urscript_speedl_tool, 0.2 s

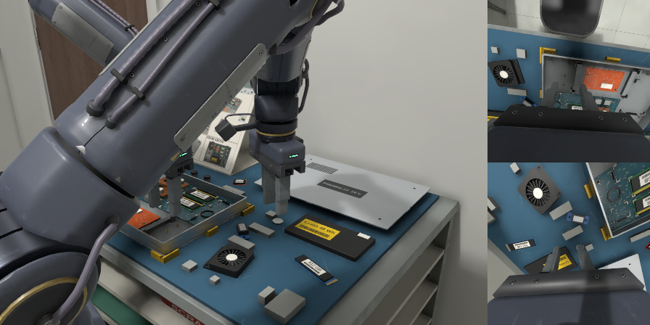R 49 362 683, 0 100 0, -43 0 90, 34. L -145 365 687, 0 100 0, -79 0 62, 42. Base. Camera 431, -1 39 92, 100 2 0

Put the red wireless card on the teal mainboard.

speedl(in_tool([-0.004, -0.102, -0.032, 0.01, 0.00, 1.22]), a=5) # right
rq_move(180) # right
speedl(in_tool([-0.088, 0.008, -0.038, 0.00, 0.01, -1.33]), a=5) # left
rq_move(150) # left
set_base([0.000, 0.000, 0.00])
